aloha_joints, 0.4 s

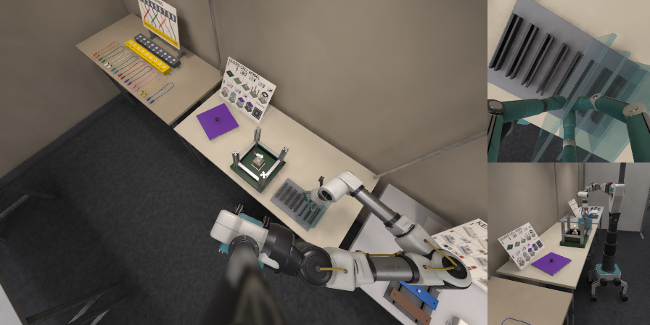R joints 94 73 -109 133 -99 79 -12, 305 -250 1013, 0 0 -100, -29 -96 0, 1, tips 0 -10 199, 5 3 198, -4 3 199. Torso joints 492. Base. Head 24 69. Camera 27 12 1991, 33 15 -93, 40 -92 -1
[1.649, 1.278, -1.899, 2.320, -1.736, 1.376, -0.217, 0.00, 0.000, -0.010, 0.199, 0.005, 0.003, 0.198, -0.004, 0.003, 0.199, 0.492, 0.000, 0.000, 0.000, 0.415, 1.200]

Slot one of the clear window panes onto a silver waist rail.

[1.822, 1.288, -1.750, 2.336, -1.484, 1.575, -0.231, 0.03, 0.000, 0.002, 0.195, -0.010, -0.007, 0.192, 0.012, -0.007, 0.191, 0.492, 0.000, 0.000, 0.000, 0.415, 1.200]
